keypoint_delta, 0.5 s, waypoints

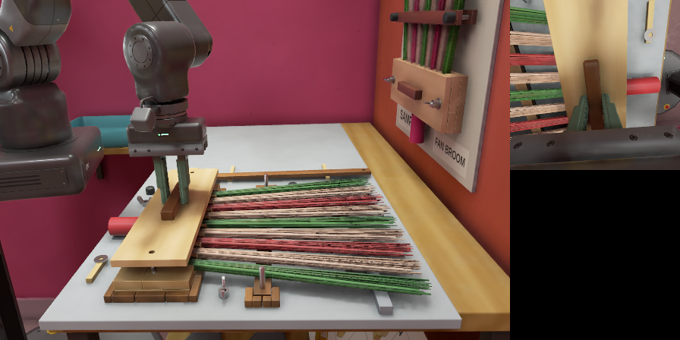R -137 263 620, 1 100 0, -100 1 4, 19. Base. Camera 349, -1 34 94, 100 4 0

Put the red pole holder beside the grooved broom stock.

R499520500482499500520499499 B500500500
